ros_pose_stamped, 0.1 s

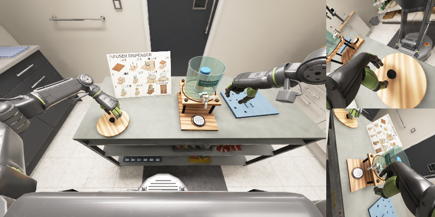R 412 -295 278, 12 -12 -99, 71 71 0, 22, tips 15 22 124, 15 72 126, 7 44 74, -10 40 66, -22 39 60. L 472 295 71, -1 1 -100, 39 92 0, 49, tips 15 -14 124, 24 -78 125, 6 -79 126, -10 -41 65, -22 -39 59. Base. Head 0 52. Camera 99 0 604, 62 0 -78, 0 -100 0
right_pose: {position: {x: 0.4122, y: -0.2947, z: 0.2777}, orientation: {x: 0.382, y: 0.920, z: -0.031, w: 0.081}}
right_gripper: {position: 0.0216}
right_thumb: {thumb_x: 0.0152, thumb_y: 0.0216, thumb_z: 0.1244}
right_index: {index_x: 0.0151, index_y: 0.0724, index_z: 0.1256}
right_middle: {middle_x: 0.0066, middle_y: 0.0438, middle_z: 0.0744}
right_ring: {ring_x: -0.0100, ring_y: 0.0404, ring_z: 0.0655}
right_little: {little_x: -0.0217, little_y: 0.0387, little_z: 0.0598}
left_pose: {position: {x: 0.4719, y: 0.2947, z: 0.0713}, orientation: {x: -0.198, y: -0.980, z: -0.003, w: 0.005}}
left_gripper: {position: 0.0490}
left_thumb: {thumb_x: 0.0153, thumb_y: -0.0145, thumb_z: 0.1244}
left_index: {index_x: 0.0239, index_y: -0.0783, index_z: 0.1253}
left_middle: {middle_x: 0.0061, middle_y: -0.0786, middle_z: 0.1255}
left_ring: {ring_x: -0.0100, ring_y: -0.0409, ring_z: 0.0653}
left_little: {little_x: -0.0216, little_y: -0.0385, little_z: 0.0592}
base: {forward: 0.0000, left: 0.0000, turn_left: 0.000}
head: {pan: 0.001, tilt: 0.899}

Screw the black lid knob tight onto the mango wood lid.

right_pose: {position: {x: 0.4120, y: -0.2946, z: 0.2780}, orientation: {x: 0.382, y: 0.920, z: -0.031, w: 0.081}}
right_gripper: {position: 0.0220}
right_thumb: {thumb_x: 0.0154, thumb_y: 0.0216, thumb_z: 0.1244}
right_index: {index_x: 0.0151, index_y: 0.0723, index_z: 0.1255}
right_middle: {middle_x: 0.0066, middle_y: 0.0439, middle_z: 0.0746}
right_ring: {ring_x: -0.0101, ring_y: 0.0403, ring_z: 0.0651}
right_little: {little_x: -0.0214, little_y: 0.0387, little_z: 0.0599}
left_pose: {position: {x: 0.4682, y: 0.2989, z: 0.0735}, orientation: {x: -0.060, y: -0.998, z: -0.002, w: 0.002}}
left_gripper: {position: 0.0482}
left_thumb: {thumb_x: 0.0154, thumb_y: -0.0154, thumb_z: 0.1249}
left_index: {index_x: 0.0246, index_y: -0.0788, index_z: 0.1256}
left_middle: {middle_x: 0.0063, middle_y: -0.0787, middle_z: 0.1256}
left_ring: {ring_x: -0.0100, ring_y: -0.0407, ring_z: 0.0653}
left_little: {little_x: -0.0214, little_y: -0.0386, little_z: 0.0592}
head: {pan: 0.000, tilt: 0.898}
